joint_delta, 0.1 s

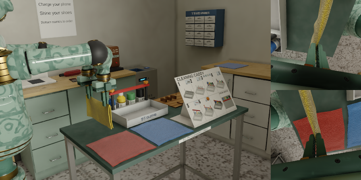R joints 99 18 -109 83 123 -87 -1, 497 -74 200, -1 1 -100, 100 0 -1, 4. L joints 91 24 -98 87 117 -97 4, 495 100 200, 1 1 -100, -100 -1 -1, 4. Torso joints 414. Base. Camera -69 -1161 610, 55 79 -27, 81 -58 -5

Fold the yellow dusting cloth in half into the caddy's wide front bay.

R500502500501500500499499 L501498499499500499501499 B501452503
